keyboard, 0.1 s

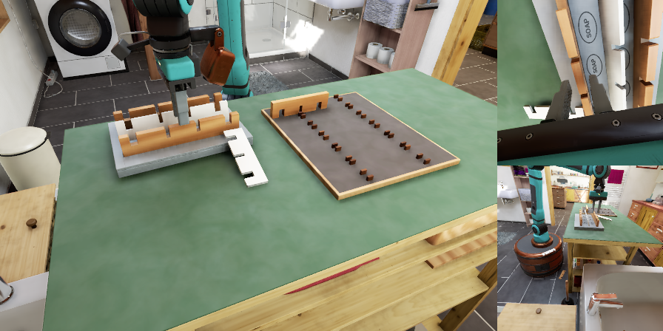R -135 305 557, 0 100 -1, -41 0 91, 28. Base. Camera 1253, 0 62 79, 100 0 0

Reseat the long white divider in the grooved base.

> a5 r2 w10
